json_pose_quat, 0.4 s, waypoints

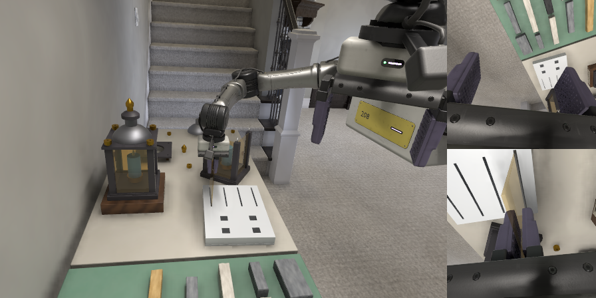R 533 -166 143, 0 0 -100, 99 -17 0, 7. L 498 383 483, 0 0 -100, 77 -64 0, 94. Base. Camera 741 629 603, -26 -86 -43, -96 26 7
{"right": {"position": [0.533, -0.166, 0.143], "rotation": [0.001, -0.765, -0.645, 0.000], "gripper": 0.007}, "left": {"position": [0.498, 0.383, 0.483], "rotation": [0.000, -0.907, -0.422, 0.002], "gripper": 0.094}, "base": [0.000, 0.000, 0.000]}

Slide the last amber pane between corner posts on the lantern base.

{"right": {"position": [0.533, -0.166, 0.149], "gripper": 0.000}}
